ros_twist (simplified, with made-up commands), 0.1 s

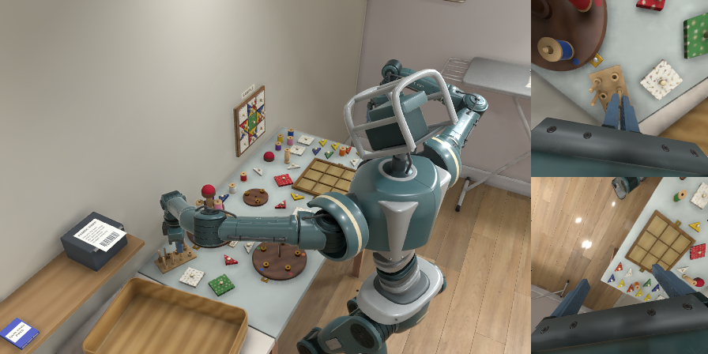R 390 -429 302, 0 1 -100, 42 91 1, 110. L 533 425 66, 0 0 -100, -82 57 0, 5. Base. Camera -520 916 1241, 61 -50 -61, -64 -77 -1

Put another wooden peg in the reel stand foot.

right_twist: {linear: {x: 0.000, y: 0.000, z: 0.000}, angular: {x: 0.00, y: 0.00, z: 0.00}}
right_gripper: {position: 0.110}
left_twist: {linear: {x: -0.014, y: -0.031, z: 0.166}, angular: {x: 0.00, y: 0.00, z: 0.00}}
left_gripper: {position: 0.000}
cmd_vel: {linear: {x: 0.000, y: 0.000}, angular: {z: 0.00}}
